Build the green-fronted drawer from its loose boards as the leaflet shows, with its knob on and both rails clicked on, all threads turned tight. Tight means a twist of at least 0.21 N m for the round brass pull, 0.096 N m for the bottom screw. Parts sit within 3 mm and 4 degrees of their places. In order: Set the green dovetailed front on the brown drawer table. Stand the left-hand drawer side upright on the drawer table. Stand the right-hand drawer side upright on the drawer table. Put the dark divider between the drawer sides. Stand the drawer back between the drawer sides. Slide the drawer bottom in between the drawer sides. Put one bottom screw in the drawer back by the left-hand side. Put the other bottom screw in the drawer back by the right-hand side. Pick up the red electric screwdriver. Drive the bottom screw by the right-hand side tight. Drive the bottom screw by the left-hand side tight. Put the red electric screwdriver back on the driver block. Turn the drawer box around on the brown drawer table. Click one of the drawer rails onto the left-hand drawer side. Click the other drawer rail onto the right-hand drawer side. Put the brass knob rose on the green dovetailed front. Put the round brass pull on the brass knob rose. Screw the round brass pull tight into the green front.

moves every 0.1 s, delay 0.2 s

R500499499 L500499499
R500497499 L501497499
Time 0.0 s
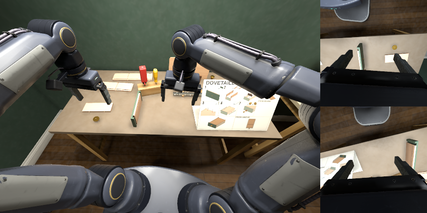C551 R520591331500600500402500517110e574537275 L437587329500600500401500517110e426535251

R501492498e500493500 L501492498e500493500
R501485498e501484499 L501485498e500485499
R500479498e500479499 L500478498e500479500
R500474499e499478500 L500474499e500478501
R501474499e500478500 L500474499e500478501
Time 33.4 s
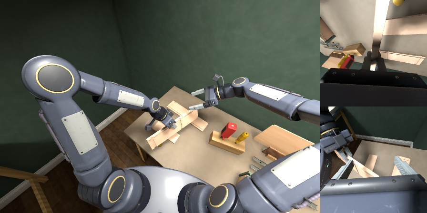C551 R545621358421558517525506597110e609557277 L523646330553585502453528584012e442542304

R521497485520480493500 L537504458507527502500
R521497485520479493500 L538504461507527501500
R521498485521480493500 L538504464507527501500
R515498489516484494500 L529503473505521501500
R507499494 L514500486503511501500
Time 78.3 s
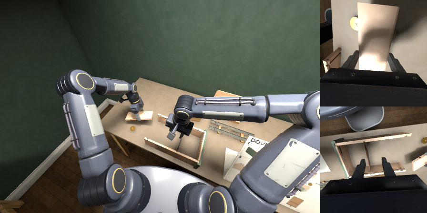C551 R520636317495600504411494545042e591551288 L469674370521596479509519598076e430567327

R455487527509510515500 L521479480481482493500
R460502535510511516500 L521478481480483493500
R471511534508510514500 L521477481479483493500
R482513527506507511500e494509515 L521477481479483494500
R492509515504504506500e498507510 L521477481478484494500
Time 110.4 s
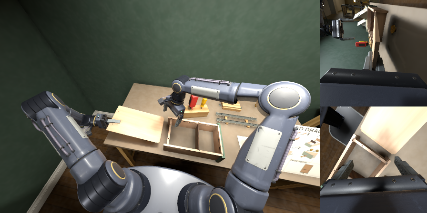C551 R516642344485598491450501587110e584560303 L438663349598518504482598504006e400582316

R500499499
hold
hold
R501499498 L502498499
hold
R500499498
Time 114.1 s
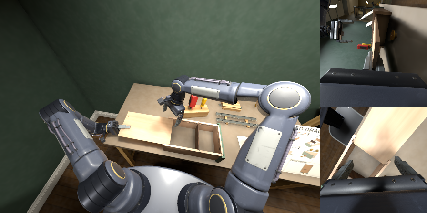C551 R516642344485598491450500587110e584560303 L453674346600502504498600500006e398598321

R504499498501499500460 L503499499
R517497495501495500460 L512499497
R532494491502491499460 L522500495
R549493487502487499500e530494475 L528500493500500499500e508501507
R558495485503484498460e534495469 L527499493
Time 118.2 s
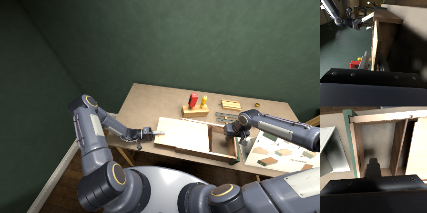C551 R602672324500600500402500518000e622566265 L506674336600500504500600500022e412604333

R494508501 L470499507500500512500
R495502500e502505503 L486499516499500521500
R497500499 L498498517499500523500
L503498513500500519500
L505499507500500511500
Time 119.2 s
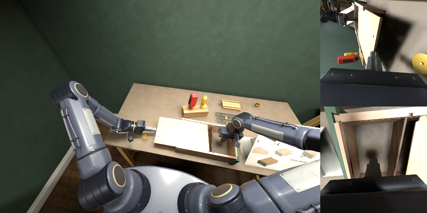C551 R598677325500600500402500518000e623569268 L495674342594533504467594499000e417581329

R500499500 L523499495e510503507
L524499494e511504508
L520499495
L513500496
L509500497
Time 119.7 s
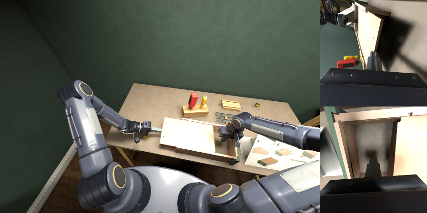C551 R598677325500600500402500518000e623570268 L505674340594534504466594499000e420582332

L507499498
L506499498
L505500498
L505500498
L505499499
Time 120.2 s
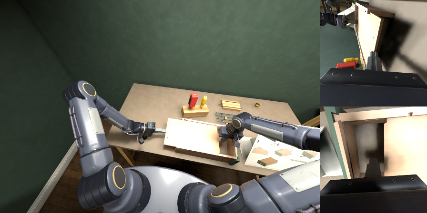C551 R598677325500600500402500518000e623570269 L511674339594534504466594498000e422584333

L503499499
hold
hold
L502499499
L504499498
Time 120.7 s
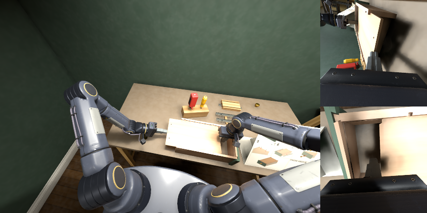C551 R598677325500600500402500518000e623570269 L512674339594534504466594499000e423584334

L504499498
hold
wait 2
L501500499
L502500499
L503500499
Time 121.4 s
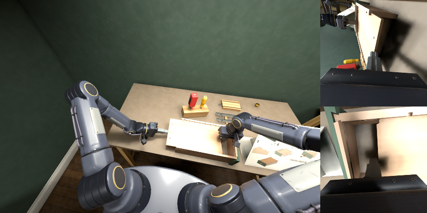C551 R598677325500600500402500518000e623570269 L514674339594534504466594499000e423585334

L503499499
L502499498
hold
hold
hold
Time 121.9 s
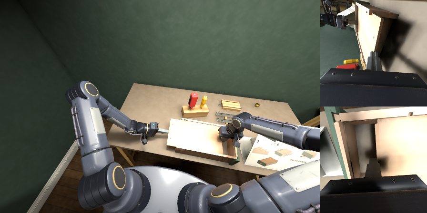C551 R599677325500600500402500518000e623570269 L515674339594534504466594499000e424585334

L496500500
R500499499 L491499501
R504494498 L484497501
R509488497 L480495500
R509477497 L477493499
R506468498500501500540 L477493499
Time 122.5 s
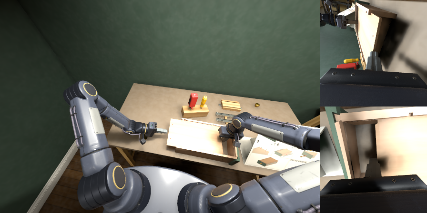C551 R599677325500600500402500518000e622569268 L511674339594534504466594499000e422584333

R505462499500501500540 L480493499
R504464498500500500540e490483483 L485495498
R502471498500500500540e492488487 L492497498
R501478498500500500540e494491491
R501487499500500500540
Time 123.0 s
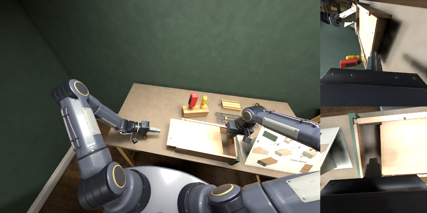C551 R603661324500600500402500519005e618560260 L501671339594534504466594499000e418578329

R501495499500500500527
hold
hold
R508506495500500500478 L510503499
R518512491 L521506499
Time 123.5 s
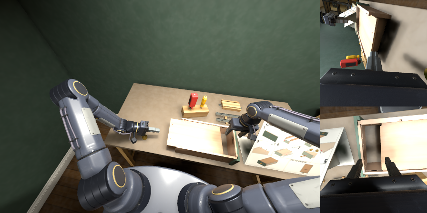C551 R603655324500600500402500519060e616557257 L500670339594534504466594499000e418578328

R525519487 L526508499
R526524486 L525508499
R517527490 L520505498
R507527496 L514502498
R500523498e510516507 L506500499
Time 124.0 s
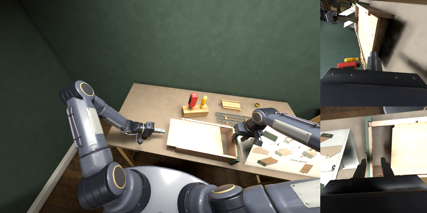C551 R613662319500600500402500519038e619560254 L510674339594534503466594499000e421583333

R499518499500500499462
R499509499
hold
R499499499
hold
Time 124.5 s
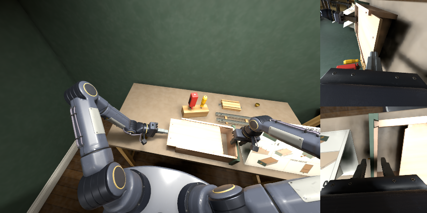C551 R614673318500600500402500519038e623566257 L514674338594534504466594499000e423585334

hold
hold
R500500499500499500500
hold
hold
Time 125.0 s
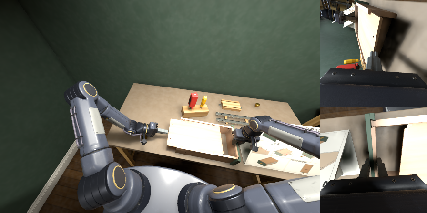C551 R614673318500600500402500519018e623566257 L514674339594534504466594499000e423585334

R494500500 L501499499
R489499501 L503499498
R484500502 L504500498
R484500502 L503500498
R483500502 L504500498
R483500502 L504499498
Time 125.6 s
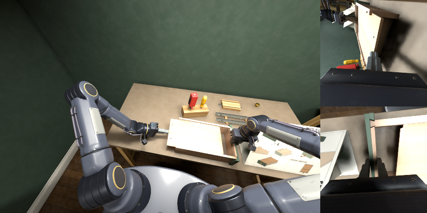C551 R611673319501600500402501519018e623566259 L515674338594534504466594499000e423585334

R483500502 L504499499
R483500502 L503499499
R487500501 L504500498
R491500501 L505500498
R494500501 L505499498
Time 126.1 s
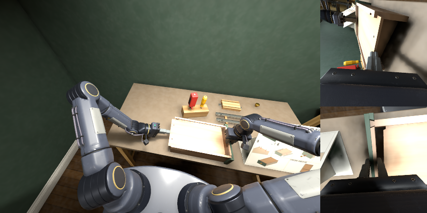C551 R604673320501600500402501519018e621565263 L517674338594534504466594499000e424586335

R494500501 L505499498
R494500500 L505500498
R493500500 L504500498e506500503
Re503504501
L502499499
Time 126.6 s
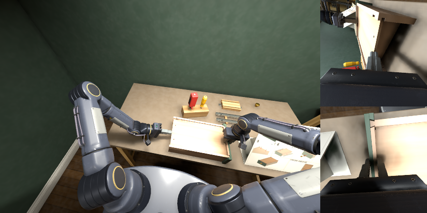C551 R602673321501600500402501519018e621565263 L520674337594534504466594499000e425587336

hold
hold
R496500500 L497500499
R497500500 L493500500500500500524
R499500500 L490500501500500499500
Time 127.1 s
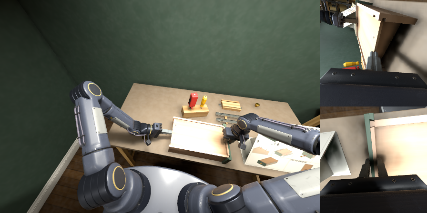C551 R602673321501600500402501519018e621565263 L520674337594534504466594499000e426586336

R500500499 L491499499500500496500
L498500493501500489500
L507500486501500482500
L511500483501500478500
L511500484501500479500
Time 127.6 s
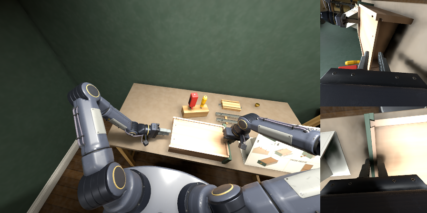C551 R602673321500600500402500519018e622566263 L517674337596527504473596499024e423590336

L507500489501500487500
L502499495500500495500
hold
hold
L506500500
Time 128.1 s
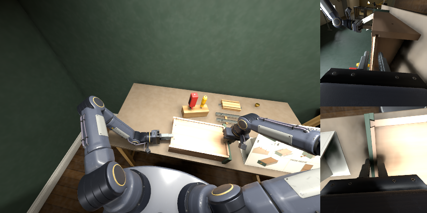C551 R602673321500600500402500519018e622566263 L522674330600499504501600500024e419611338

L513501500
L516501499
L515500499500500501476
L509499499
hold
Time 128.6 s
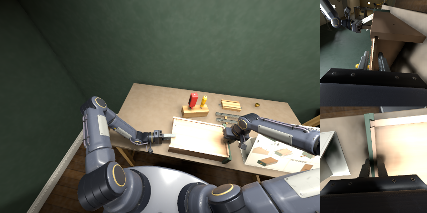C551 R602673321500600500402500519018e622566263 L526675331600499504501600500024e422613339

hold
hold
hold
hold
hold
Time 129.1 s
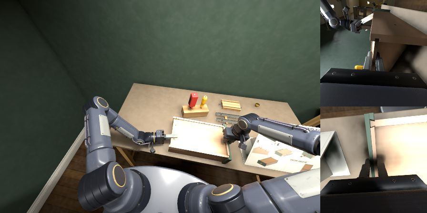C551 R602673321500600500402500519018e622566263 L529675331600500504500600500006e423613340

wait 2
L497499500
L494499501
L489498502
L485498502
L482499502
L480499503
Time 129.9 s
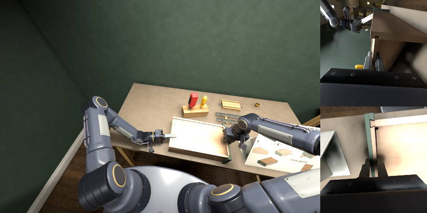C551 R602673321500600500402500519018e622566263 L525675331600500503500600500006e421611339

L478499504
L478499504
L478499504
L478499503
L478499503
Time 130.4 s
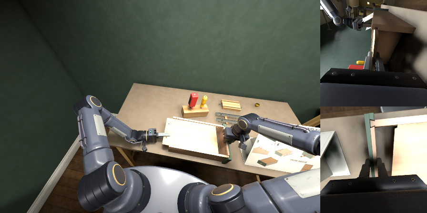C551 R602673321500600500402500519018e622566263 L516675333600500503500600500006e417607336

L478499503
L478499504500500499500e494493496
L478499504e494492496
L479499503e493496495
L478499503e493495495
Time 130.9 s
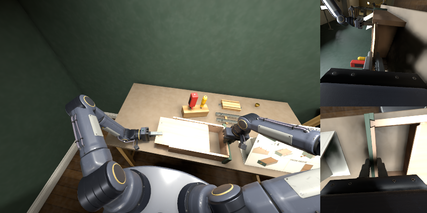C551 R602673321500600500402500519018e622566263 L504675335600500503500600500006e412604333

L478499503
L478498504
L478499504
L481499503
L488499501
